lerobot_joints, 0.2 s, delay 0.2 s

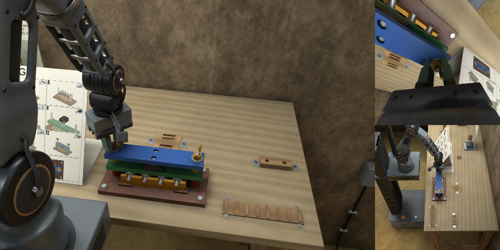R joints 10 15 136 0 29 -55, 368 -55 974, 0 0 -100, -70 71 0, 20. Torso joints 584. Base. Camera -247 -308 1522, 80 8 -60, 13 -99 3
{"j1.pos": 10.0, "j2.pos": 15.5, "j3.pos": 135.8, "j4.pos": -0.2, "j5.pos": 28.8, "j6.pos": -54.6, "grip.pos": 22, "t1.pos": 584.3, "forward.pos": 0.0, "left.pos": 0.0, "turn_left.pos": 0.0}

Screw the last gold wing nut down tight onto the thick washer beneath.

{"j1.pos": 10.1, "j2.pos": 15.3, "j3.pos": 136.0, "j4.pos": -0.1, "j5.pos": 28.7, "j6.pos": -23.9, "grip.pos": 13, "t1.pos": 584.3, "forward.pos": -0.1, "left.pos": 0.0, "turn_left.pos": 0.0}
